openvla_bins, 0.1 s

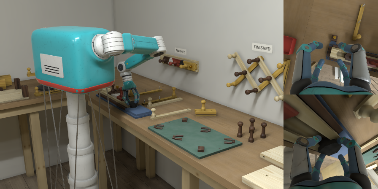R -55 45 2047, 22 98 -3, 47 -13 -87, 66, tips 0 -40 123, 30 0 126, 0 39 123, -29 0 125. L -251 -210 2324, 36 72 59, 93 -33 -17, 55, tips 0 35 124, 35 0 123, 0 -34 123, -34 0 123. Base. Camera 1519, -3 -96 -29

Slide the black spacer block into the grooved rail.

128 128 128 128 128 128 148 128 127 128 130 128 127 128 129 128 126 128 127 128 128 128 128 128 128 112 128 128 128 128 128 128 128 128 128 128 128 128 128 128 128
